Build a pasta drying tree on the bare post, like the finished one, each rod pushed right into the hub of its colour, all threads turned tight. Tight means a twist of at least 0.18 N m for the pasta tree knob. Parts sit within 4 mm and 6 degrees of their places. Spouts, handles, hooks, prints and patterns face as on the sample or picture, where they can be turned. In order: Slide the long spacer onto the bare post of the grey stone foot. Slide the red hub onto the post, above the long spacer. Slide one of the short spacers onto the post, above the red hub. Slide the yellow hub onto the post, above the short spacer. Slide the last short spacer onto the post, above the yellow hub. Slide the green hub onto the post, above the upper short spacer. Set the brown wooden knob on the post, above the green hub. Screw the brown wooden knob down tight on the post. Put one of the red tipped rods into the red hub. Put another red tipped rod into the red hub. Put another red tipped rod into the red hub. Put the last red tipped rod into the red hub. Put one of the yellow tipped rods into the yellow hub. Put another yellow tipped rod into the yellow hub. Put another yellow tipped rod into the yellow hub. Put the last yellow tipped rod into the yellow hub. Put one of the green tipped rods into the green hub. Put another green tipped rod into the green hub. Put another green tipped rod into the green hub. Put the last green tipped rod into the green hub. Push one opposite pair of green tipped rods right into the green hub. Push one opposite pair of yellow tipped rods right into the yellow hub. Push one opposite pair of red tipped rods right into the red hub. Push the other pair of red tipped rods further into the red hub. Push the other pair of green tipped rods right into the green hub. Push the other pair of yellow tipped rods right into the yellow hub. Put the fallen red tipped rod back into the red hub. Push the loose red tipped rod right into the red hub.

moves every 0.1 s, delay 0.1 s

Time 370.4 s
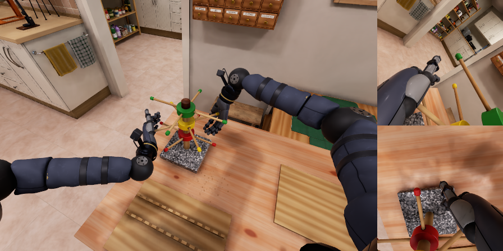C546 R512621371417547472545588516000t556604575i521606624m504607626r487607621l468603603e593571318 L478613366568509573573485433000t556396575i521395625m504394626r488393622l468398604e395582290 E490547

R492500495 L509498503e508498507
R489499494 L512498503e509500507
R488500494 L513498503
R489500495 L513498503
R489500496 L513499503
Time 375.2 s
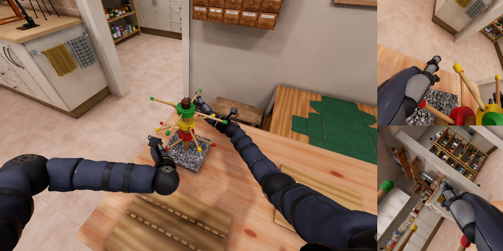C546 R498623393402486490491491599000t556604575i521606624m504607626r487607621l468603603e564616299 L483627350545532583586458471000t556396575i521395625m504394626r488393622l468398604e408587296 E490547

L502501503
L504501505
L506501506
L506502506
L506502506
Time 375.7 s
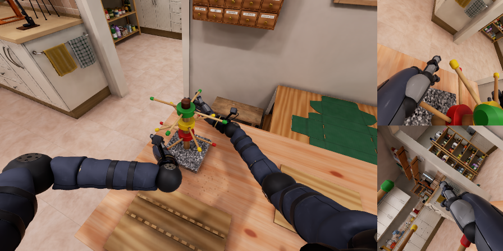C546 R498623393402486490491491599000t556604575i521606624m504607626r487607621l468603603e564616299 L485627353545532583586458470000t556396575i521395625m504394626r488393622l468398604e410587297 E490547

L505501506
L505501506
L504501505
L503501503
hold
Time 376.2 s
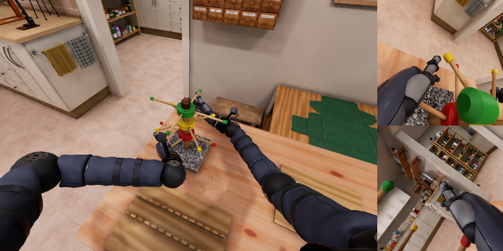C546 R498622393402486490491491599000t556604575i521606624m504607626r487607621l468603603e564616299 L487628356545532583586458471000t556396575i521395625m504394626r488393622l468398604e413587298 E490547

hold
L502501501502498499500
L502501500504496498500
L502502499505495497500
L502501500505494497500
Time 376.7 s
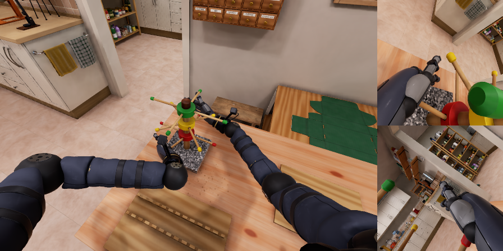C546 R498622393402486490491491599000t556604575i521606624m504607626r487607621l468603603e564616299 L487628355542528586586457472000t556396575i521395625m504394626r488393622l468398604e414589298 E490547

L502501500505494497500
L502502499506494497500
L502502500506494497500
L502502500505494497500
L502502500505494497500
